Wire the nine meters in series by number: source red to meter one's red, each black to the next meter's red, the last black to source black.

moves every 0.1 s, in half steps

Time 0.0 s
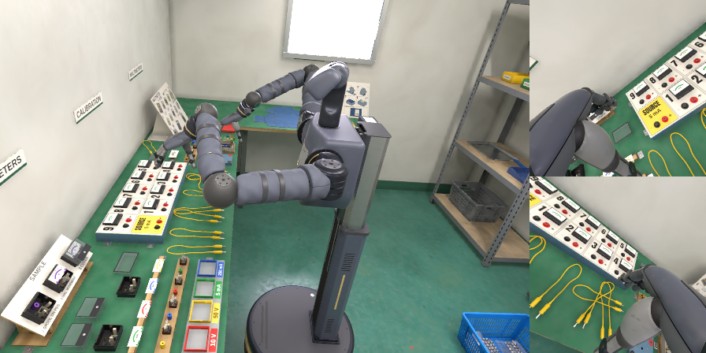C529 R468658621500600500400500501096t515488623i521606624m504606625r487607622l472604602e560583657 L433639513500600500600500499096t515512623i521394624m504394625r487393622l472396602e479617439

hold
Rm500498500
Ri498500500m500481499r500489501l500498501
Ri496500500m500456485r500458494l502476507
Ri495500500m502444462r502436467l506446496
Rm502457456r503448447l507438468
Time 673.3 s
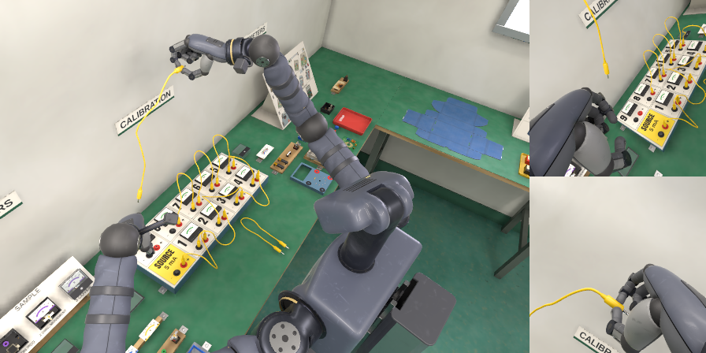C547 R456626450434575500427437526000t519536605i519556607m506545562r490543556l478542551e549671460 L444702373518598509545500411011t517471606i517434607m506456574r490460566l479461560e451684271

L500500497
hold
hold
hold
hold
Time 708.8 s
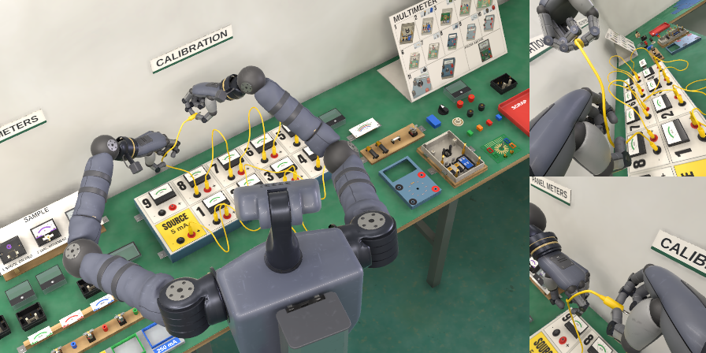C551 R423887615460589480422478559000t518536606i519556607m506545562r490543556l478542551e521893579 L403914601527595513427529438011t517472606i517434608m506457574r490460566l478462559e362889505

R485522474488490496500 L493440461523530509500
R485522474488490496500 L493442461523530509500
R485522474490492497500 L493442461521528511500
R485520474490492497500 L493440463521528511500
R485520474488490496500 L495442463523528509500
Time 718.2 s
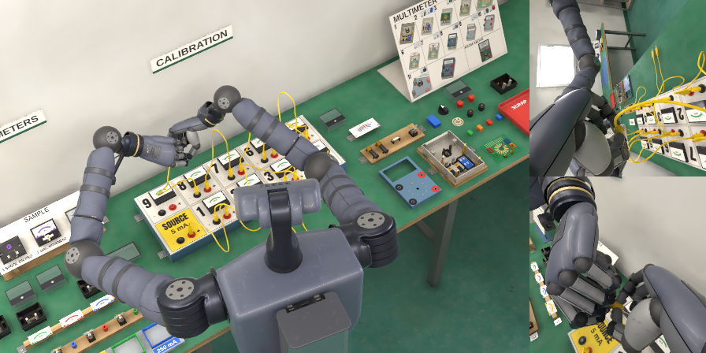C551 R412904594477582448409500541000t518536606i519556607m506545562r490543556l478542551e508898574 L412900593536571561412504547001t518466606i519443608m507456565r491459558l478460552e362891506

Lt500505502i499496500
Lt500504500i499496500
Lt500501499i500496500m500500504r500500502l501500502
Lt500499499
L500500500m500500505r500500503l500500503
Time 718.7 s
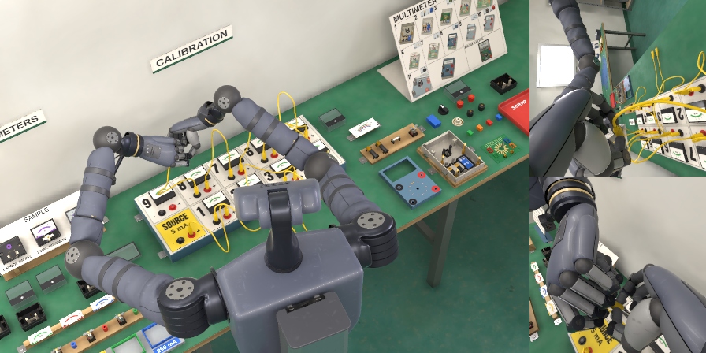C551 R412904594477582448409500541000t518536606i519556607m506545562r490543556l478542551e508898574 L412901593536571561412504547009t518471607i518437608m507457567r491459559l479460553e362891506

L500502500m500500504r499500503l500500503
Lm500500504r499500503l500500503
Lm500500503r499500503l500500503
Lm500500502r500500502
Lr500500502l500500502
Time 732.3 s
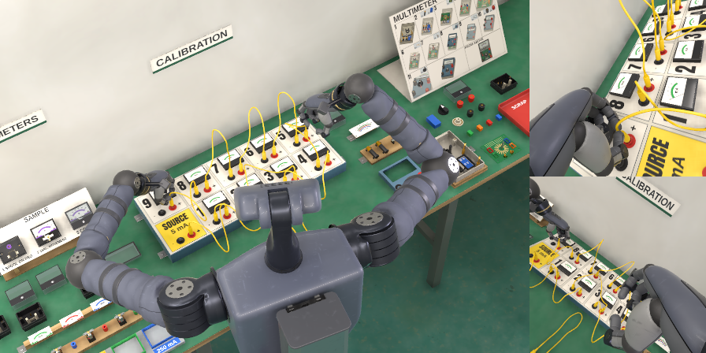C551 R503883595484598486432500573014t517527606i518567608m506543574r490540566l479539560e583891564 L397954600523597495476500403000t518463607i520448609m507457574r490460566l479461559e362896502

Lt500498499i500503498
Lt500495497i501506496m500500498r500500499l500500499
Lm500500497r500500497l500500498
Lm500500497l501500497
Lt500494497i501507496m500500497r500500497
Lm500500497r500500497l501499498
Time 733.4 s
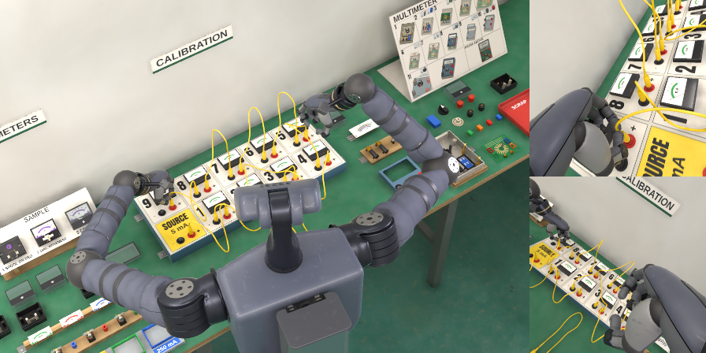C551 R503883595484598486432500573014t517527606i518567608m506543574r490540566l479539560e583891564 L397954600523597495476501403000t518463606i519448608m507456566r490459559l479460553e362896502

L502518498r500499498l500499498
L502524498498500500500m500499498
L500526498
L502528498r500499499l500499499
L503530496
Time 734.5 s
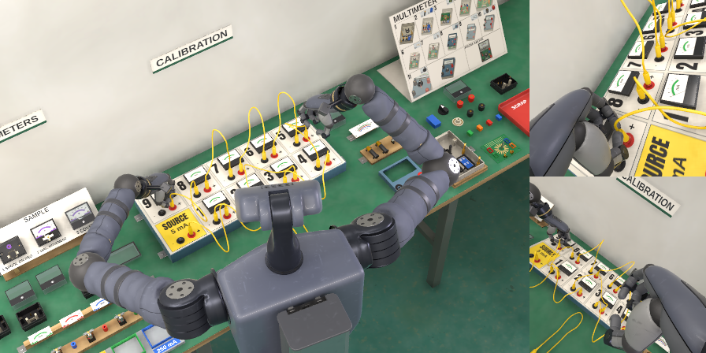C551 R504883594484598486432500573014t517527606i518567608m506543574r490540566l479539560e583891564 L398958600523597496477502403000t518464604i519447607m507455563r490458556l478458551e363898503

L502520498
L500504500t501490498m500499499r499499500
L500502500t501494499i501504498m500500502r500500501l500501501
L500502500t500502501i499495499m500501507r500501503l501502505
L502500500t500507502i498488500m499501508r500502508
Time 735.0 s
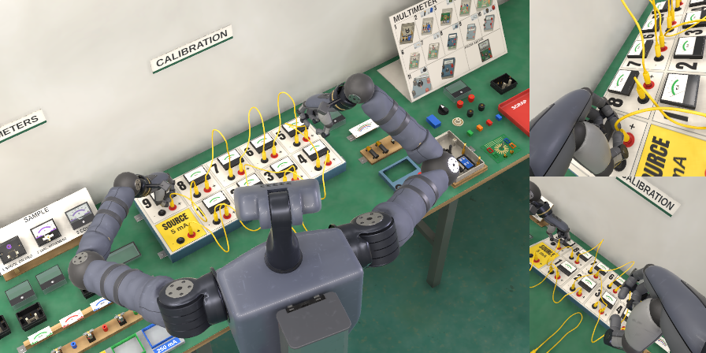C551 R503883595484598486432500573014t517527606i518567608m506543574r490540566l479539560e583891564 L397957600523597494476500403000t518464606i520447607m507456566r490458557l478459552e363898503

L502498500t500509502i498487500r500501505l500501504
R500500500 L494492503
L481484504t500503499i500497500m500500502r500500502l500500502
L471468506t500500499m500500502r500501503
L467448508m500500502r500500502e492470503
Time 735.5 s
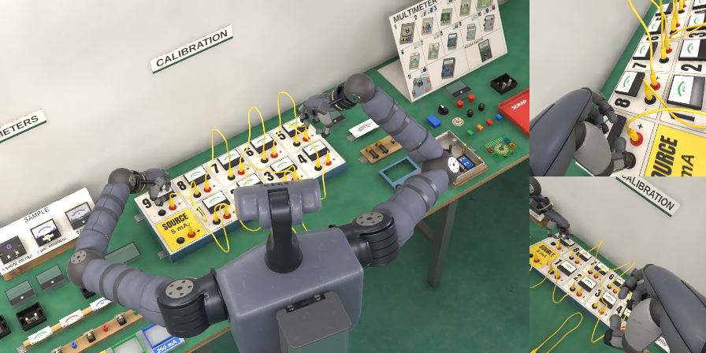C551 R503883595484598486432500573014t517527606i518567608m506543574r490540566l479539560e583890564 L394954601523597494476500403012t518472607i518434608m506456572r490460564l478460557e363897503

L469424508m500500502r500500502l500500501
L475408505l500500501
L482398500500498500500
L487394492500496500500
L492396483500494502500l501501501e480448483
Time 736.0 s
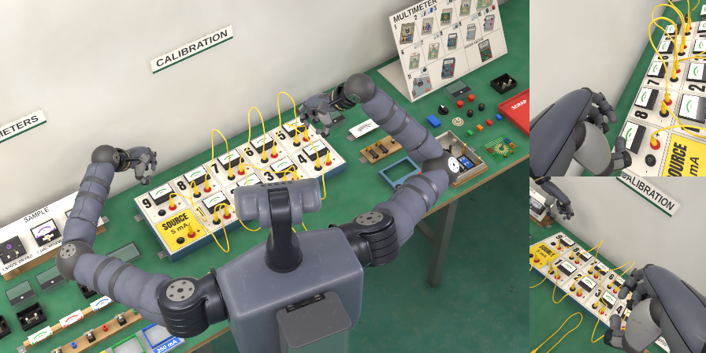C551 R503883595484598486432500573014t517527606i518567608m506543574r490540566l479539560e583890564 L388930601523597495478500403012t518472607i518434608m506456574r490460566l478460559e359886502

L496398471500492502500
L499398464500490500500
L500402458500488500500
L501414444498490502500
L501426432498492502500
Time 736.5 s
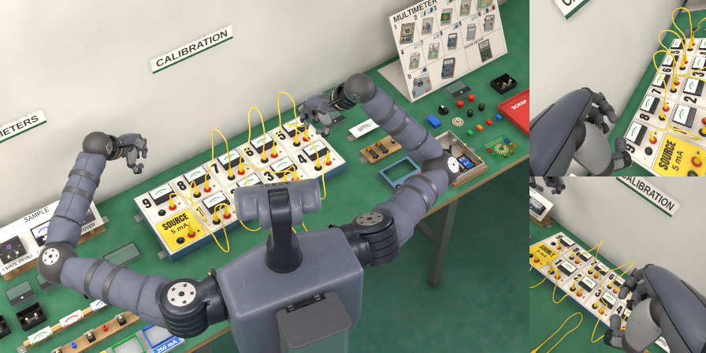C551 R503883595484598486432500573014t517527606i518567608m506543574r490540566l479539560e583891564 L388902589522598497488500401012t518472607i518434608m506456574r490460566l479461559e353874493

L501440417500492500500e475472432
L502450406500492500500e474476420
L503454400498492500500e479484418
L503454402498494500500e484488421
L502456407498494500500e488486422
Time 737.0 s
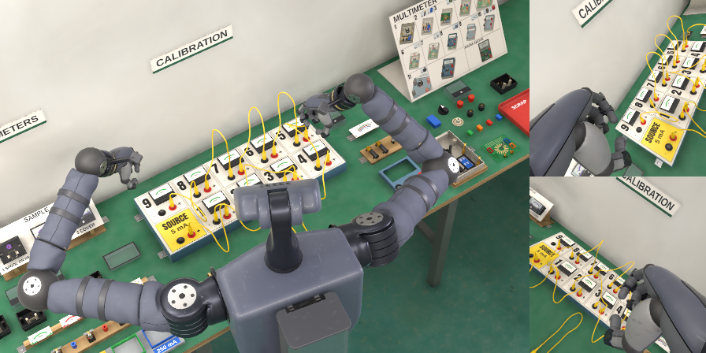C551 R503883595484598486432500573014t517527606i518567608m506543574r490540566l479539560e583890564 L388890567521598499494500400012t518472607i518434608m506456574r490460566l479461559e347868473

L501462413498494500500
L501470434500496500500
L502480456500498500500
L501490480
L501498494498500500500
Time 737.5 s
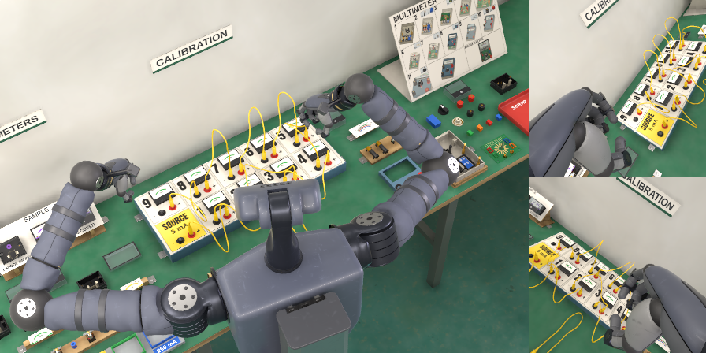C551 R503883595484598486432500573014t517527606i518567608m506543574r490540566l479539560e583890564 L388883551521598500498500400012t518472607i518434608m506456574r490460566l479461559e346867460

L500500502
hold
L500500500
B500500496
B500500490
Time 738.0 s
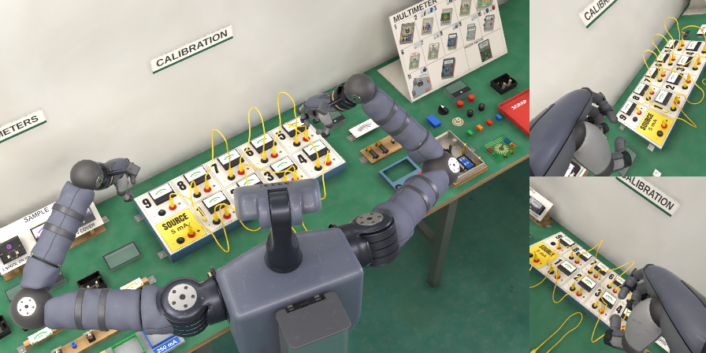C551 R504883595484598486432500574014t517527606i518567608m506543574r490540566l479539560e583890563 L389883552521598499498500400012t518472607i518434608m506456574r490460566l479461559e346867460

B500500481
B500500474
R504500501 B500500466
B500500459
R502500500500502500500 L502500500 B500500453
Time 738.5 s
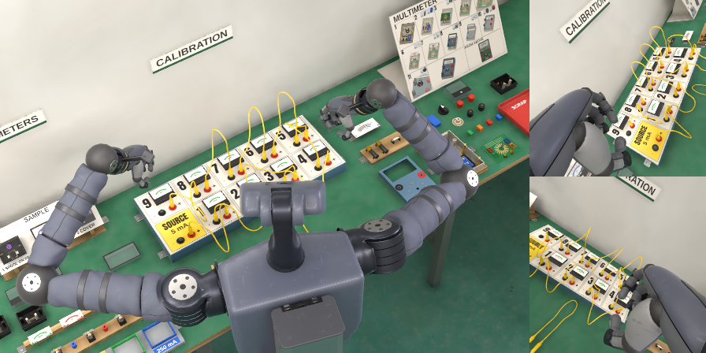C551 R517883592483598487440500580014t517527606i518567608m506543574r490540566l479539560e593890553 L398883561521598497488500401012t518472607i518434608m506456574r490460566l479461559e347867475

B500500447
B500500441
R502500498 L502498500 B500500436
B500500431
L502498500 B500500427
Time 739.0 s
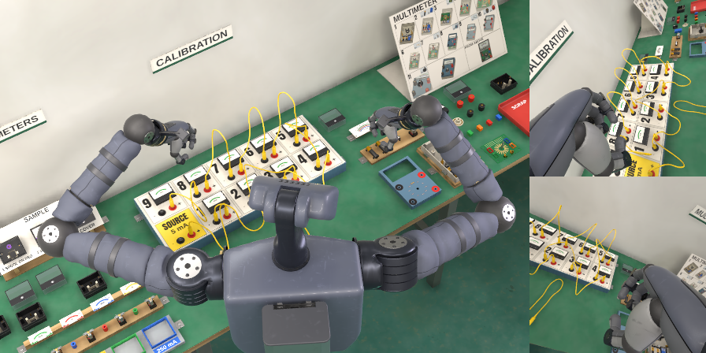C551 R545883583481598492460500592014t517527606i518567608m506543574r490540566l479539560e610890527 L422883579520598492466500406012t518472607i518434608m506456574r490460566l479461559e353867506

B500500423
B500500420
B500500417
B500500415
B500500414
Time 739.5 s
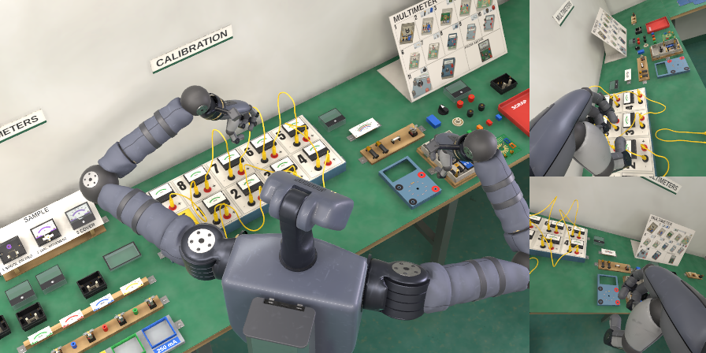C551 R581883557479598498492500600014t517527606i518567608m506543574r490540566l479539560e624890488 L464883594516598486437500422012t518472607i518434608m506456574r490460566l479461559e372867544

L500500498 B500500414
B500500415
B500500416
B500500417
B500500420
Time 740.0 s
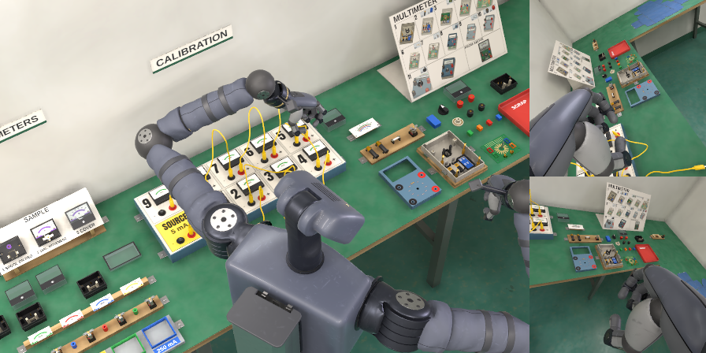C551 R605883524479598505523500597014t517527606i518567608m506543574r490540566l479539560e625890445 L505883595511598482416500445012t518472607i518434608m506456574r490460566l479461559e402867576

B500500423
B500500427
B500500431
B500500436
B500500441
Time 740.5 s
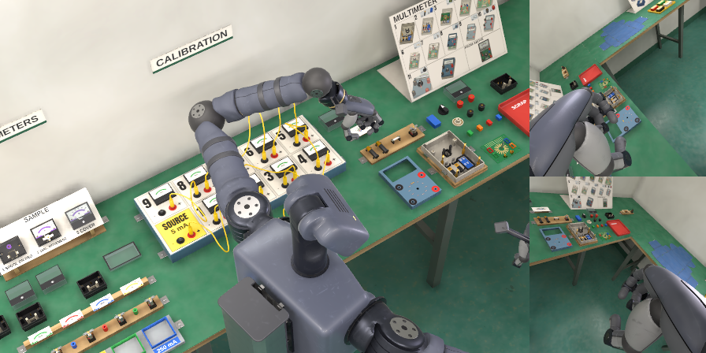C551 R617883492481598510547500588014t517527606i518567608m506543574r490540566l479539560e615890409 L538883586506598480405500469012t518472607i518434608m506456574r490460566l479461559e435867595

B500500447
B500500454
L498500502 B500500461
R498498502 B500500467
L498500502 B500500474
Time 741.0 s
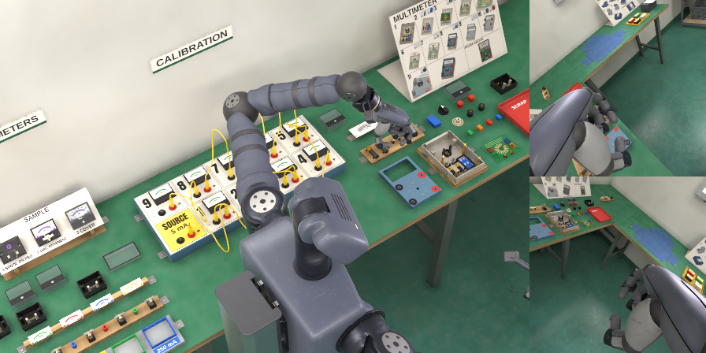C551 R620883472483598513560500580014t517527606i518567608m506543574r490540566l479539560e604890389 L556883577503598479401500484012t518472607i518434608m506456574r490460566l479461559e457867602

R500500502 B500500482
R499500504 L498500502 B500500490
B498500497
B491500500
B481500501
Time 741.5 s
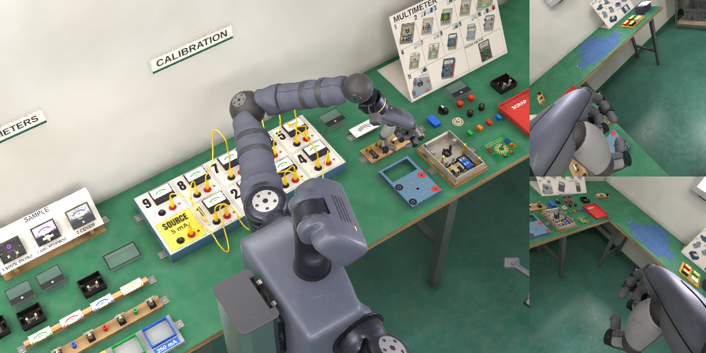C551 R619883468483598513562500578014t517527606i518567608m506543574r490540566l479539560e600890385 L558883575502598479401499486012t518472607i518434608m506456574r490460566l479461559e461867602

B469500500
B458500500
B449500500
B442500500
B437500500
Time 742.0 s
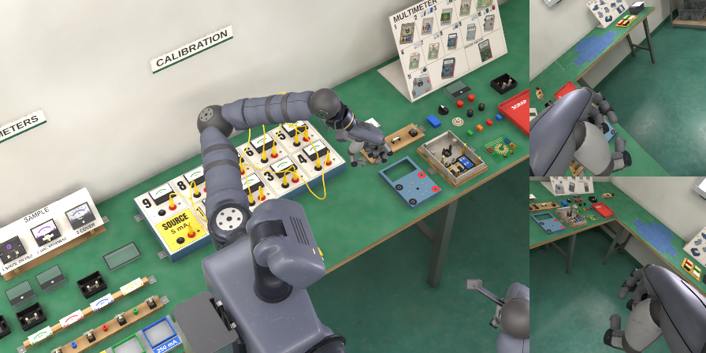C551 R596883455483598513562500578014t517527606i518567608m506543574r490540566l479539560e580890373 L535883562502598479401500486012t518472607i518434608m506456574r490460566l479461559e441867590

B433500500
B432500500
B433500500
B437500500
B442500500
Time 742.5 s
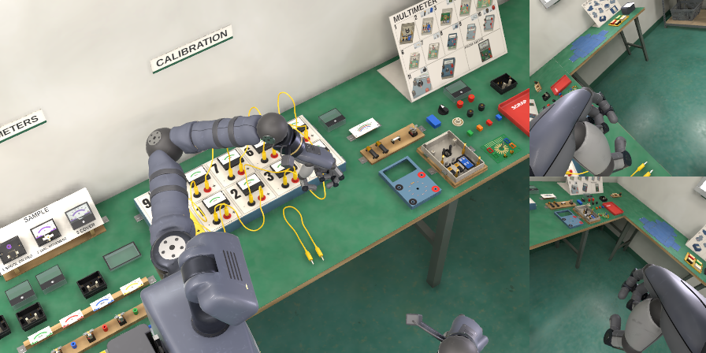C551 R565883437484598513562500578014t517527606i518567608m506543574r490540566l479539560e550890356 L504882544503598479401500486012t518472607i518434608m506456574r490460566l479461559e410867573

B449500500
B458500500
B468500500
B480500500
B491500500
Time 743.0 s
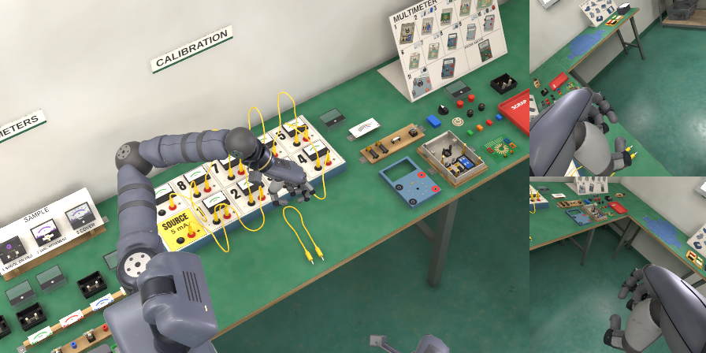C551 R549882428484598513562499578014t517527606i518567608m506543574r490540566l479539560e532890345 L488882535503598479401500486012t518472607i518434608m506456574r490460566l479461559e392867563

B498500504
B501500511
B501500522
R496498499500498500500 B500500532
R496498501 L494498501 B499500541
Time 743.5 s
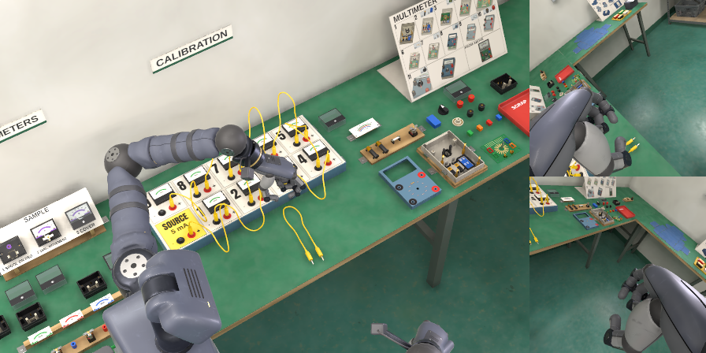C551 R549883438482598512556500583014t517527606i518567608m506543574r490540566l479539560e536890352 L481883540504598479402500479012t518472607i518434608m506456574r490460566l479461559e384867561

B500500548
L498500502 B500500555
R502500502 B500500562
R500500502 B500500569
L496500499 B500500574
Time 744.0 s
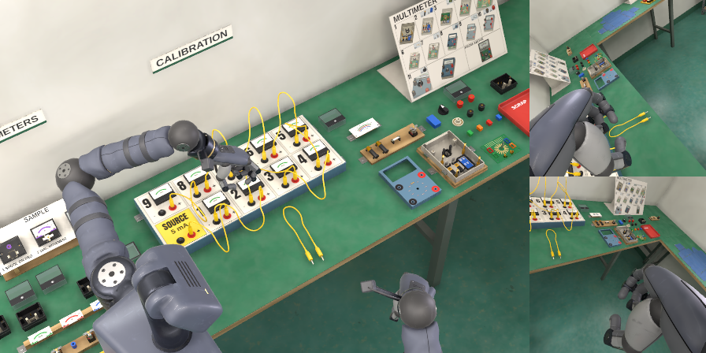C551 R544883464480598508538500592014t517527606i518567608m506543574r490540566l479539560e548890379 L457883550508598481408500460012t518472607i518434608m506456574r490460566l479461559e356867551

L496500499500498500500 B500500577
L498500500 B500500580
B500500583
R500500500 B500500584
B500500583
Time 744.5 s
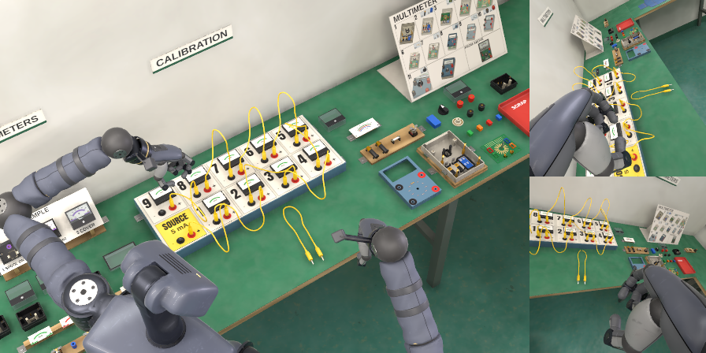C551 R526883499479598502509500600014t517527606i518567608m506543574r490540566l479539560e556890419 L417883556513598484425500434012t518472607i518434608m506456574r490460566l479461559e321867526

B500500582
B500500580
B500500577
B500500572
B500500566
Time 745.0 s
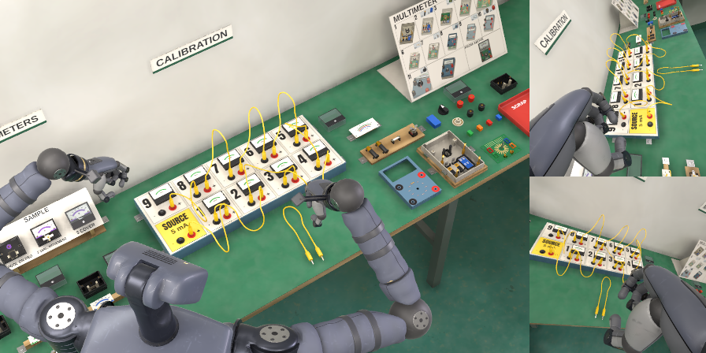C551 R497883529479598495478500598014t517527606i518567608m506543574r490540566l479539560e551890459 L376883549518598489449500414012t518472607i518434608m506456574r490460566l479461559e295867494

B500500559
R502500498 B500500552
B500500545
L504500501 B500500537
R502500498 B500500528
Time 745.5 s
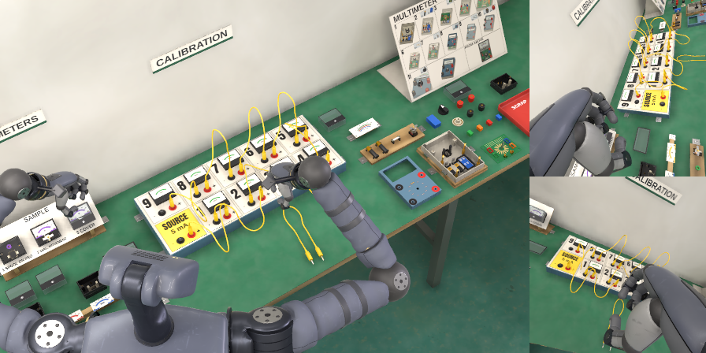C551 R478883541481598492462500592014t517527606i518567608m506543574r490540566l479539560e542890483 L355883540520598492464500407012t518472607i518434608m506456574r490460566l479461559e284867471

B500500518
B500500509
R504500499 L504498501500502500500
hold
hold
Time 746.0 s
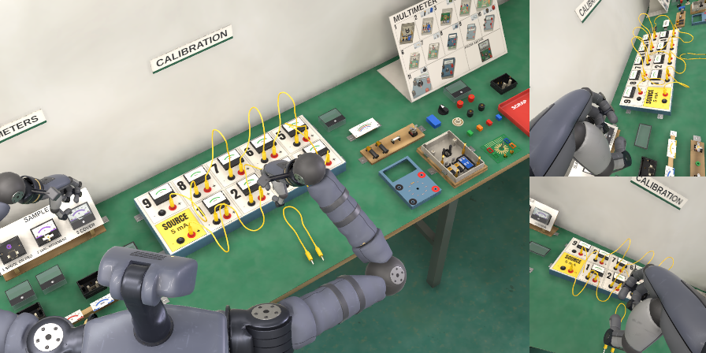C551 R476883543481598491459500591014t517527606i518567608m506543574r490540566l479539560e540890487 L353883539520598492466500406012t518472607i518434608m506456574r490460566l479461559e283867466

hold
L498500500
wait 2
R508508503500506498500
R515516506500512498500
R525528511499522496500
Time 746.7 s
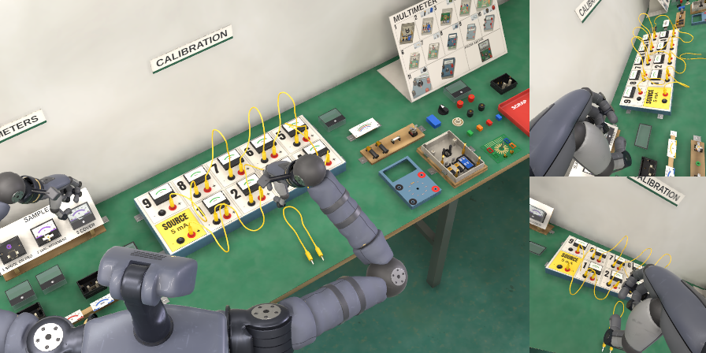C551 R477885543481598492463500593014t517527606i518567608m506543574r490540566l479539560e541891486 L353883539520598492466500406012t518472607i518434608m506456574r490460566l479461559e283867466

R534538517499530492500
R540546519499534490500
R544548520501538490500
R543548522501538492500
R543548522499538492500
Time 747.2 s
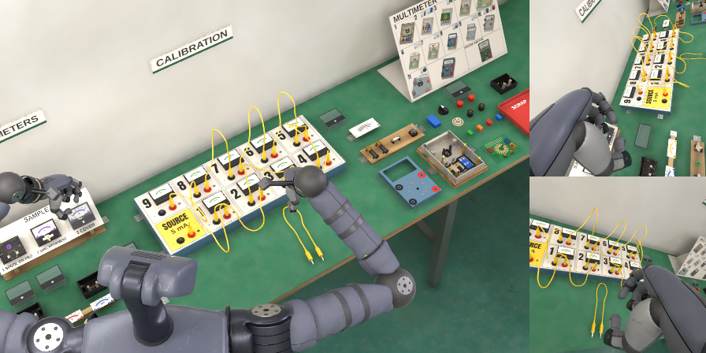C551 R488896549487599497494502600014t517527606i518567608m506543574r490540566l479539560e545892479 L353883539520598492466500406012t518472607i518434608m506456574r490460566l479461559e283867466

R543548522499538490500
R543550522499538490500
R540554519501536490500
R536562517501532492500
R528576514499524494500
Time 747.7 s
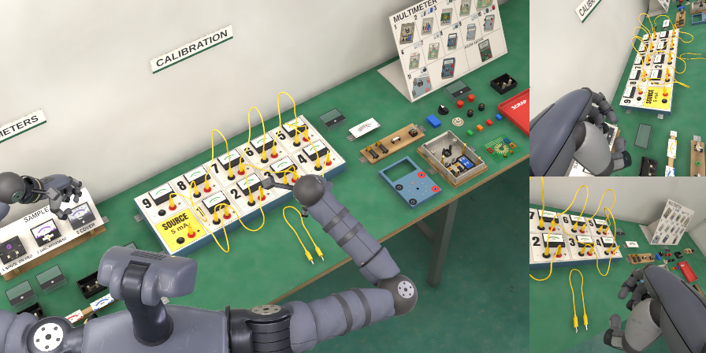C551 R499911554494600500527502596014t517527606i518567608m506543574r490540566l479539560e546894476 L353883539520598492466500406012t518472607i518434608m506456574r490460566l479461559e283867466

R523590511499520494500
R517604510501516496500
R513608508501512496500
R513610506501512496500
R511610506501512496500
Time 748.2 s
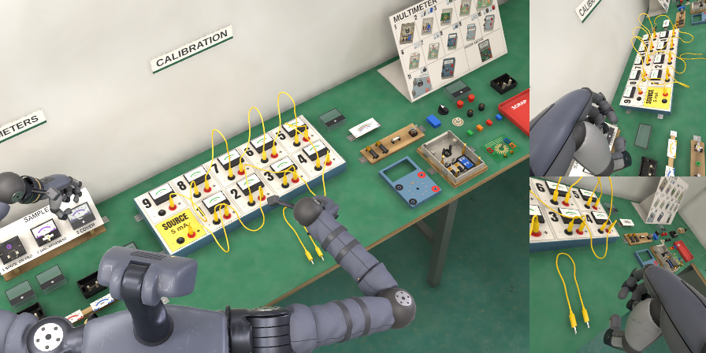C551 R503935557498600500540501592014t517527606i518567608m506543574r490540566l479539560e545902471 L353883539520598492466500406012t518472607i518434608m506456574r490460566l479461559e283867466

R511606506500510498500
R511596506500510498500
R509574505500508498500e490522497
R506548503
R502522502502502498500
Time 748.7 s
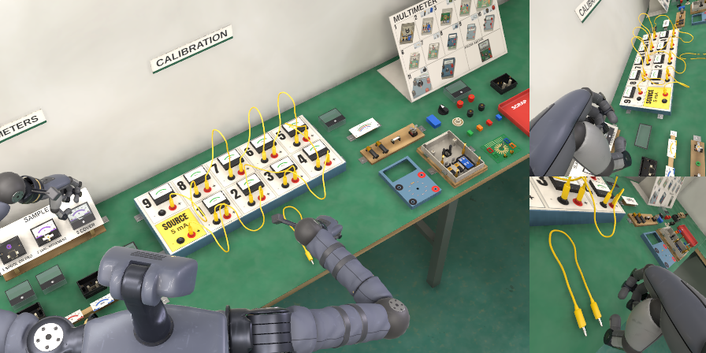C551 R507960558500600499548501588014t517527606i518567608m506543574r490540566l479539560e542910470 L353883539520598492466500406012t518472607i518434608m506456574r490460566l479461559e283867466

hold
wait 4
R502498500
hold
hold
hold
